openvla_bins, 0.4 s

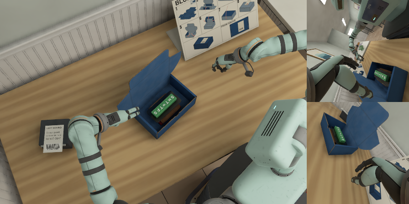R 287 -135 1365, 1 41 91, -96 -25 12, 6, tips 13 35 104, 17 66 105, 4 42 105. L -93 53 1146, 23 -3 97, -88 43 22, 71, tips 13 3 105, 18 -81 105, 4 -81 106. Base. Camera 1323, -2 -41 -91

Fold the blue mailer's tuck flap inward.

128 129 127 128 128 128 11 128 128 128 128 123 128 128 128 128 128 129 127 128 128 128 225 128 128 128 128 128 128 128 128 128 128 128 128
